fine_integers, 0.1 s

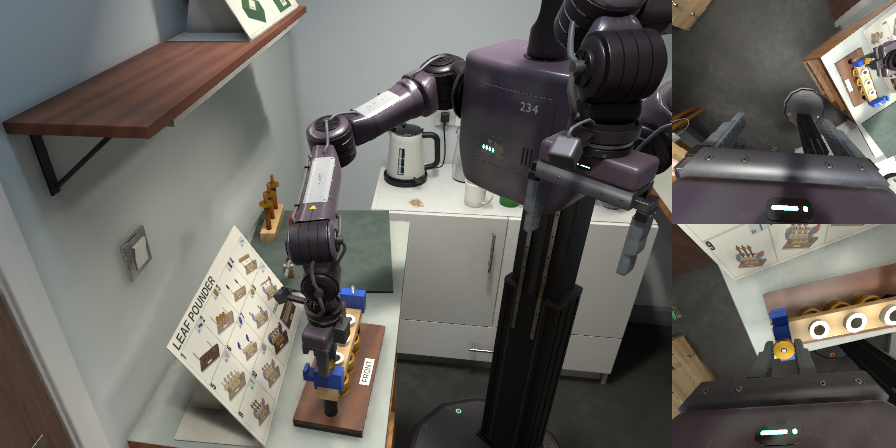R 555 -60 165, 0 0 -100, -85 -52 0, 28. L 432 301 574, 0 0 -100, 0 -100 0, 110. Base. Camera 975 542 930, -52 -68 -52, -78 62 -4
55485,-5989,16500,-27389,15367,69,2828,43183,30112,57427,31398,-3,-36,11000,0,0,0

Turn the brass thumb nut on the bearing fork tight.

55456,-5985,16533,-23029,21429,70,2376,43180,30132,57416,31399,-4,-31,11000,-8,-4,1
